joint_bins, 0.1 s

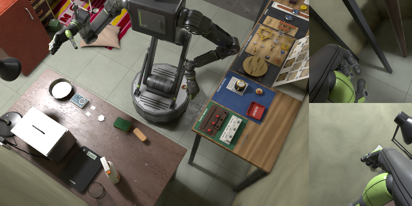R joints 31 34 11 138 24 -81 104, 490 -300 1250, 84 54 -7, 54 -84 6, 96, tips 15 -12 123, 21 106 124, 4 106 125, -13 107 122, -28 104 102. L joints -24 50 -52 111 -40 -69 129, 194 293 630, 17 -5 -98, -75 -66 -10, 2, tips 18 -35 107, 18 -60 108, 6 -44 74, -10 -40 66, -22 -39 59. Torso joints 427. Base. Camera 1086 470 2338, -40 -20 -90, -38 92 -3

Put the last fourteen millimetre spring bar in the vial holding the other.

128 128 128 128 128 128 128 255 128 128 128 128 128 128 128 128 128 128 128 128 128 128 128 129 125 125 112 127 134 140 4 128 128 128 128 128 128 128 128 128 128 128 128 128 128 128 128 128 128 128
